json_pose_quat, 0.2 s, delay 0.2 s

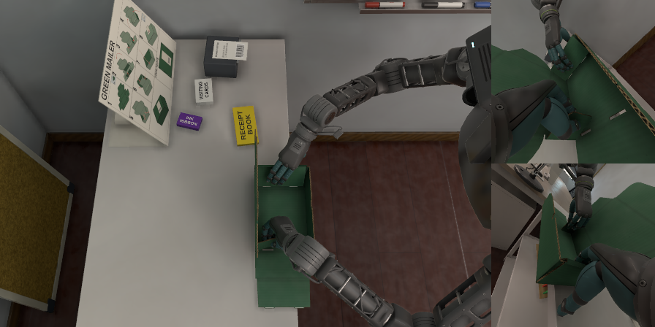R 543 -90 813, 27 4 -96, 49 86 17, 83, tips 15 -2 125, 22 91 126, 4 100 125, -13 107 122. L 587 128 819, 38 3 -93, -17 99 -3, 0, tips 15 -33 122, 21 -44 124, 4 -43 123, -12 -43 119. Base. Camera 662 544 2147, 0 -44 -90, -100 0 0
{"right": {"position": [0.543, -0.090, 0.813], "rotation": [0.127, 0.262, 0.955, 0.056], "gripper": 0.083, "thumb": [0.015, -0.002, 0.125], "index": [0.022, 0.091, 0.126], "middle": [0.004, 0.100, 0.125], "ring": [-0.013, 0.107, 0.122]}, "left": {"position": [0.587, 0.128, 0.819], "rotation": [0.193, -0.085, 0.978, 0.000], "gripper": 0.000, "thumb": [0.015, -0.033, 0.122], "index": [0.021, -0.044, 0.124], "middle": [0.004, -0.043, 0.123], "ring": [-0.012, -0.043, 0.119]}, "base": [0.000, 0.000, 0.000]}

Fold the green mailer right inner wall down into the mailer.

{"right": {"position": [0.555, -0.091, 0.810], "rotation": [0.173, 0.187, 0.965, 0.057], "gripper": 0.042, "thumb": [0.016, 0.032, 0.127], "index": [0.021, 0.072, 0.126], "middle": [0.004, 0.087, 0.125], "ring": [-0.013, 0.102, 0.123]}, "left": {"position": [0.583, 0.127, 0.804], "rotation": [0.184, -0.084, 0.979, 0.000], "thumb": [0.020, -0.069, 0.103], "index": [0.017, -0.022, 0.110], "middle": [0.005, -0.035, 0.118], "ring": [-0.012, -0.041, 0.119]}}
